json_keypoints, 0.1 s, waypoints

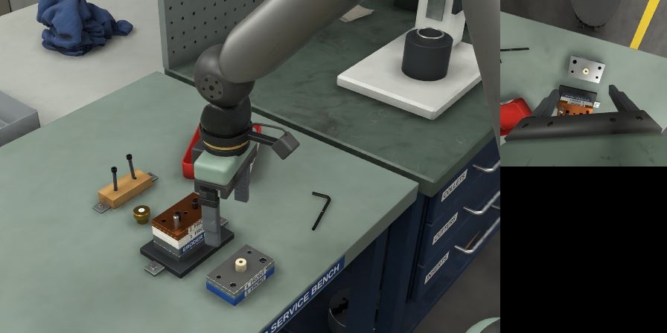R 484 14 115, 0 0 -100, -32 95 0, 96. Camera -35 583 741, 53 -63 -58, -77 -64 0
{"arm": {"points": [483.9, 14.4, 234.9, 502.7, -40.5, 114.9, 465.4, 69.2, 114.8]}}

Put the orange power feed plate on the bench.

{"arm": {"points": [512.0, 11.9, 234.9, 546.8, -29.5, 114.9, 477.7, 53.4, 114.8]}}
